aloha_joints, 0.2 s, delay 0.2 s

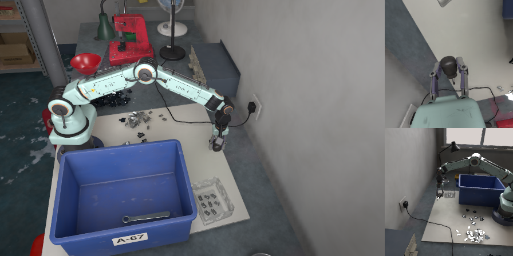R joints -4 60 -13 61 -21 58 -79, 510 -3 100, 0 0 -100, -100 -8 0, 33. Camera 354 -654 858, 6 70 -71, 100 -2 7
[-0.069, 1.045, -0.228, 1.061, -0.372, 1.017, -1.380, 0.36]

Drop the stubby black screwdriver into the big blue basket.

[-0.049, 0.767, -0.319, 1.314, -0.439, 1.046, -1.451, 0.00]
